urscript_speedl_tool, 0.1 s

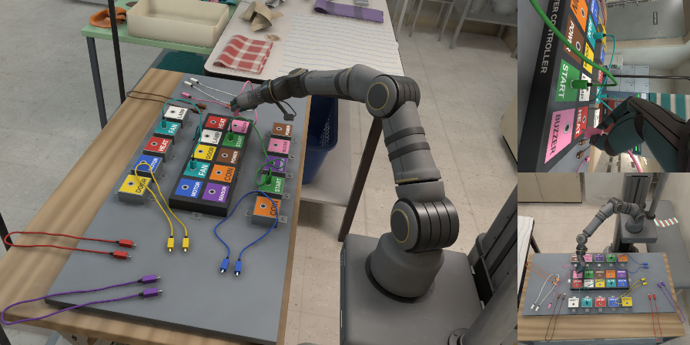R -5 670 1096, -37 72 58, -91 -13 -40, 2, tips 14 27 104, 14 47 105, 6 38 53. Base. Camera 780, 6 63 77, 100 -9 0

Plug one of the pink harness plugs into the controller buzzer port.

speedl(in_tool([0.006, -0.001, 0.008, 0.00, 0.00, 0.00]), a=5)
rq_move(255)
set_thumb([0.000, 0.000, 0.000])
set_index([0.000, 0.000, 0.000])
set_middle([0.000, 0.000, 0.000])
set_base([0.000, 0.000, 0.00])
